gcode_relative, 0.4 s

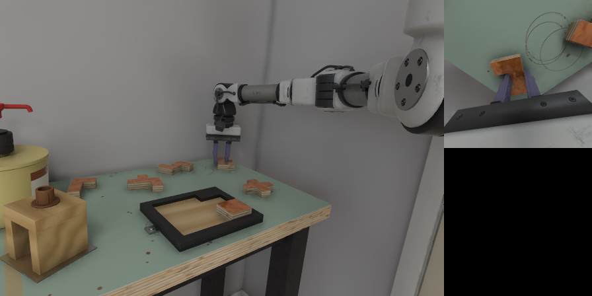R 831 -305 22, 0 0 -100, 67 74 0, 27. Camera 226 376 299, 64 -72 -25, -73 -68 7

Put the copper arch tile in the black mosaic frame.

G91 G1 X-0.4 Y0.4 Z11.4 A0.0 B0.0 C-0.2 S17.8
